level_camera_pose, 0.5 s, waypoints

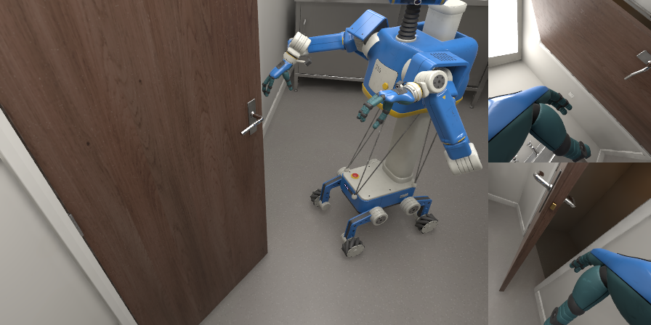R 101 797 1377, 0 100 0, -95 0 -30, 96, tips 15 -12 123, 21 106 124, 4 106 125. L 349 644 895, -58 77 -27, 70 64 32, 72, tips 15 -3 125, 21 -91 126, 4 -90 125. Base. Camera 1760, -5 66 75, 100 7 0
R525699594500600500405500470096t500500500i500500500m500500500 L587661474442577473570564532072t500500500i500500500m500500500 B500500500

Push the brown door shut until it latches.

L587661473442577473570564532073i500499500 B485613370
